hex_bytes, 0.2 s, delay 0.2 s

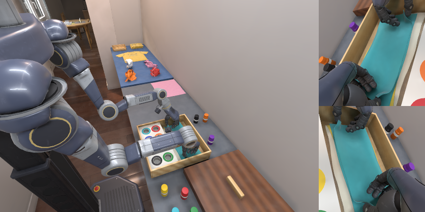R 138 706 472, -9 98 -15, 52 18 84, 20, tips 15 29 124, 21 65 126, 4 64 125, -13 65 121, -27 66 110. L 65 707 677, -17 98 5, -94 -17 30, 20, tips 15 -29 124, 21 -65 125, 4 -64 125, -13 -65 122, -27 -67 109. Base. Camera 750, 0 63 78, 100 1 0

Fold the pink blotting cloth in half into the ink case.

8287AD72E800800800BE68027DF80080080F80080080080080080F80080081280081984E731800800800BE68018208027FA7EE7F98007E58008007ED8008007F1800800800800
